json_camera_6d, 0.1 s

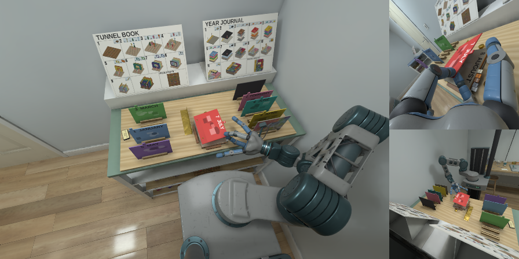R 154 27 743, -87 -31 38, 21 47 86, 0, tips 0 -8 156, 98 0 156, 0 8 157, -109 0 151. Base. Head -10 58. Camera 739, 0 -53 -85
{"arm": {"position": [0.154, 0.027, 0.743], "rotation": [0.447, -0.827, 0.342, 0.211, 0.469, 0.858], "gripper": 0.000, "thumb": [0.000, -0.008, 0.156], "index": [0.098, 0.000, 0.156], "middle": [0.000, 0.008, 0.157], "ring": [-0.109, 0.000, 0.151]}, "base": [0.000, 0.000, 0.000], "head": [-0.173, 1.013]}

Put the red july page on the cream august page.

{"arm": {"position": [0.155, 0.029, 0.746], "rotation": [0.450, -0.827, 0.338, 0.219, 0.469, 0.856], "gripper": 0.000, "thumb": [0.000, 0.002, 0.151], "index": [0.097, 0.000, 0.156], "middle": [0.000, -0.012, 0.144], "ring": [-0.109, 0.000, 0.150]}, "base": [0.000, 0.000, 0.000], "head": [-0.173, 1.013]}
